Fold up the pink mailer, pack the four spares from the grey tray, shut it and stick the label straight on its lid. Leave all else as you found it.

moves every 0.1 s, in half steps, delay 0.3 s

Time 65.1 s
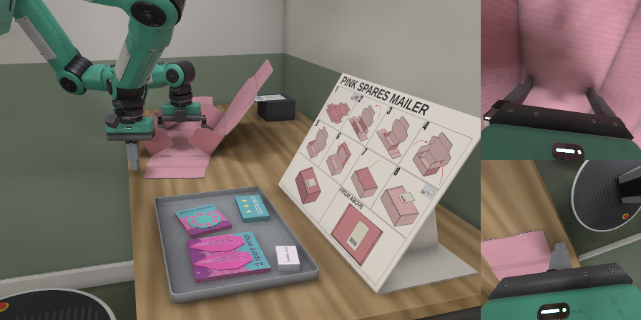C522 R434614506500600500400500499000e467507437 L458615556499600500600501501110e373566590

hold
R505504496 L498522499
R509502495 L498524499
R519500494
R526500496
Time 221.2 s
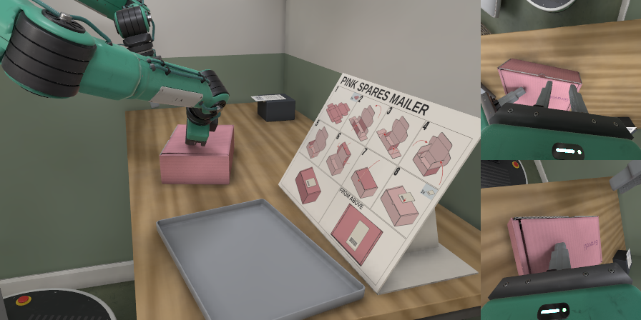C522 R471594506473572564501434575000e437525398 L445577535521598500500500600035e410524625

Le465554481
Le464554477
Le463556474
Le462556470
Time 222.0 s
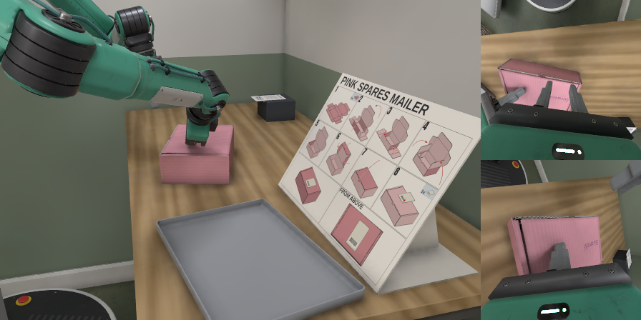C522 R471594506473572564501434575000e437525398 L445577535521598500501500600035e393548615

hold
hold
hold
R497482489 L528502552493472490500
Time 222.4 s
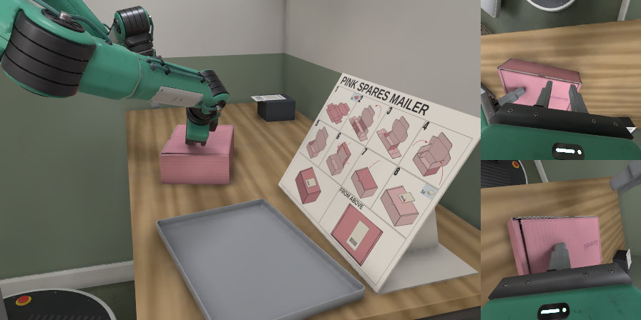C522 R471594506473572564501434575000e437525398 L445577535521598500501500600035e391550613

R498458478498500499510 L560508603485444479500
R503446474485504492508 L568508622484436474500
R507450469472506483515e530420483 L568506622484434474497
R514454464460508479500e539400497 L568506624484434474500
R518458461453510475510 L568508624484434474500
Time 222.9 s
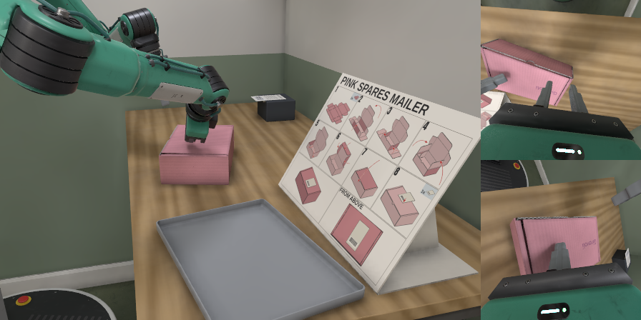C522 R471588503474574562500436577010e438519393 L453579549530595500474508596035e380545623

R518458461450510471500 L569508625484434474500e461498510
R517456459450510471510 L567506626484434474500e474508495
R517454459450510473500 L566506624484434474500e484522482
R516456462453510475500 L565508625484434474500e496532472
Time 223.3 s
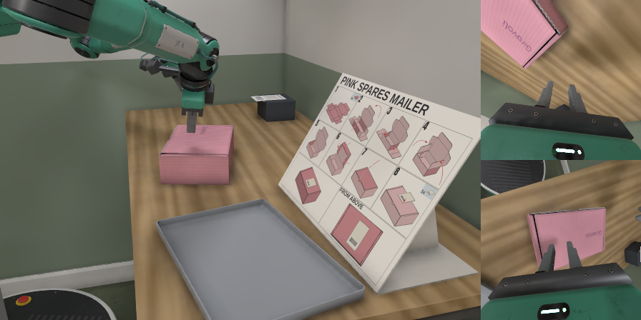C522 R474579496493593536497463593025e446496394 L469581577546589508434528570032e369543628

R508472477470506484500 L565506625486434473500e510536464
R502490491488502495500 L565506625486434473497e525540457
L564506623486434473500e540538452
L557506612486440475500e549532454
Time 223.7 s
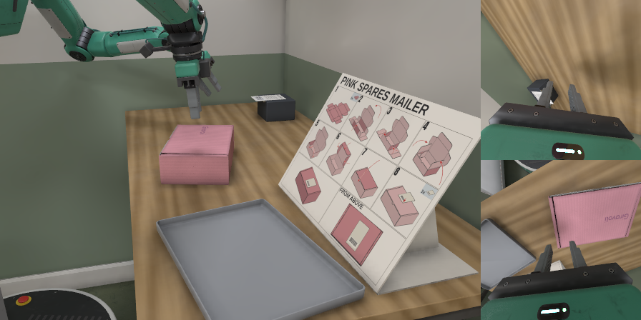C522 R478569488513599502501497600035e450480403 L484583604554581523417548527032e368548623

L533502569491462484500
L507498523
hold
L498496499
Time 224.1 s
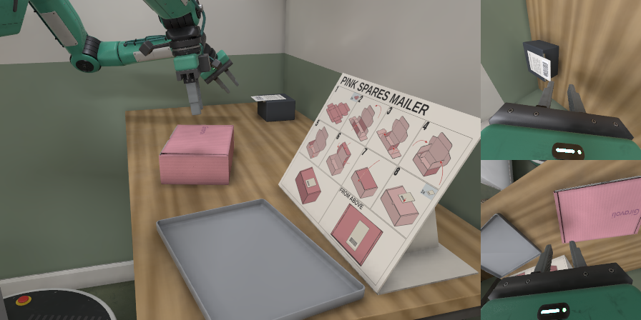C522 R478569487514599500501500600035e450480404 L497585630554575539424563483029e375554615

hold
hold
hold
hold
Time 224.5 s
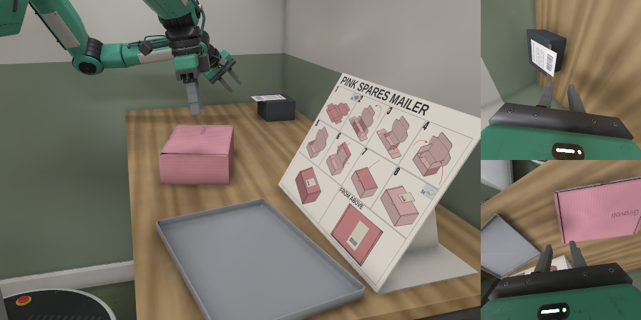C522 R478569488514599500501500600035e450480404 L497585631554574540426564481029e375555615

R495498497 L498494499
R495498497
hold
hold
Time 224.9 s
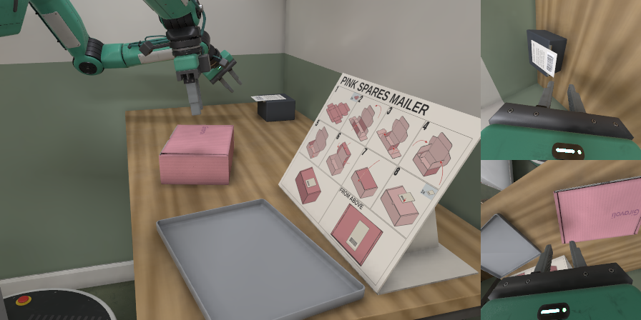C522 R478569488514599500501500600035e450480404 L498585631554574540426564482029e375555615

L526522509502500493500
L553546517504500484500
L557546516504502486500
L550532512503502491500
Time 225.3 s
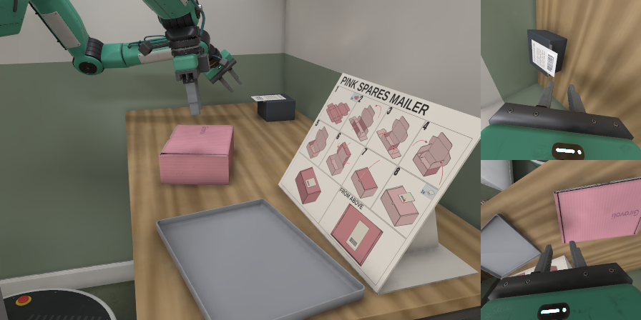C522 R478569487514599500501500600035e450480404 L498585632554573541426565482029e377555613

L538516509
L531506505501500496500e535494492
L528500504
L525500505500500500500
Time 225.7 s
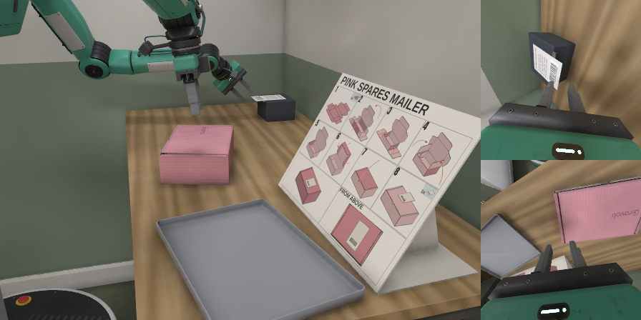C522 R478569488514599500501500600035e450480404 L511595635560568542432571484029e385557608

L515498502
hold
hold
L497496497500500500471
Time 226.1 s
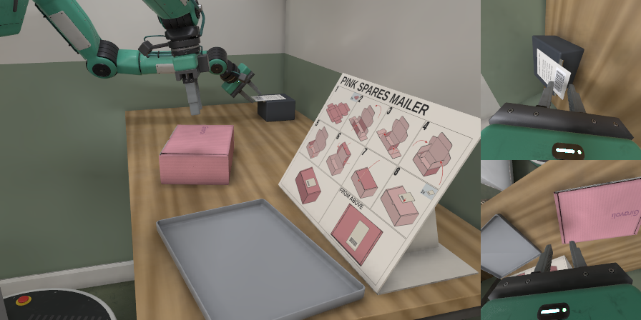C522 R478569488514599500501500600035e450480404 L517596637561567542432572484029e390556607

hold
hold
hold
hold
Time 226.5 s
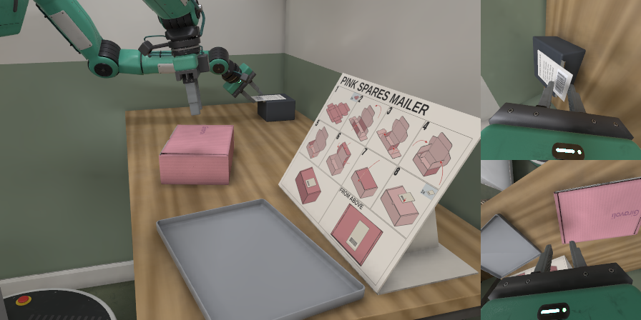C522 R478569488514599500501500600035e450480404 L516597637560568542432571483015e390556607

hold
L501514498
L497504497
L493490496
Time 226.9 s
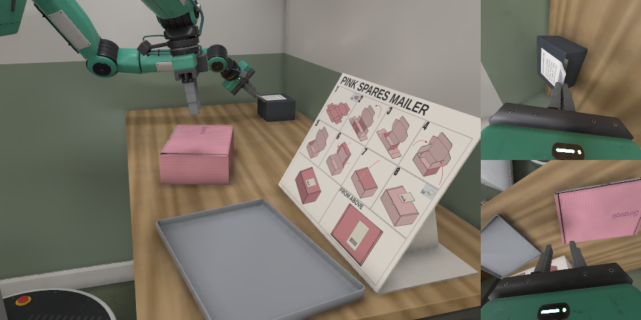C522 R478569487514599500501500600035e450480404 L516594637562566542434573484003e390555607

L481466491
L467440487
L454416485e474486531
L454412480e476484530
